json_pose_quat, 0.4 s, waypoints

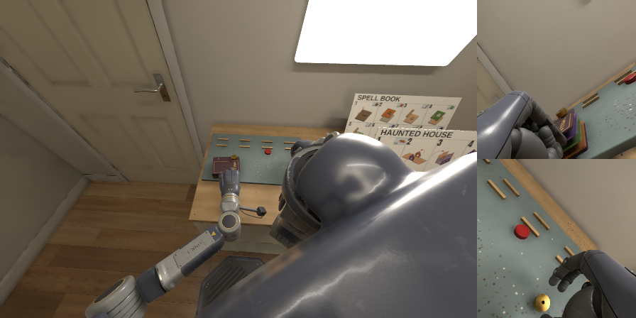R 248 -542 59, 0 0 -100, 87 -50 0, 38, tips 15 20 125, 24 73 125, 6 73 125, -10 40 66, -21 39 59. L 372 -278 52, 52 -44 -73, -56 47 -68, 0, tips 21 -44 80, 18 -47 124, 6 -43 74, -10 -40 66, -22 -39 60. Base. Head -41 52. Camera 89 -52 627, 46 -41 -79, -66 -75 0
{"right": {"position": [0.248, -0.542, 0.059], "rotation": [0.002, -0.866, -0.500, -0.001], "gripper": 0.038, "thumb": [0.015, 0.020, 0.125], "index": [0.024, 0.073, 0.125], "middle": [0.006, 0.073, 0.125], "ring": [-0.010, 0.040, 0.066], "little": [-0.021, 0.039, 0.059]}, "left": {"position": [0.372, -0.278, 0.052], "rotation": [0.156, -0.394, 0.843, -0.331], "gripper": 0.000, "thumb": [0.021, -0.044, 0.080], "index": [0.018, -0.047, 0.124], "middle": [0.006, -0.043, 0.074], "ring": [-0.010, -0.040, 0.066], "little": [-0.022, -0.039, 0.060]}, "base": [0.000, 0.000, 0.000], "head": [-0.720, 0.902]}

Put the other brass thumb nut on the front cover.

{"right": {"position": [0.249, -0.543, 0.027], "rotation": [-0.002, -0.864, -0.503, 0.000]}, "left": {"index": [0.017, -0.048, 0.124], "little": [-0.022, -0.039, 0.061]}, "head": [-0.719, 0.902]}
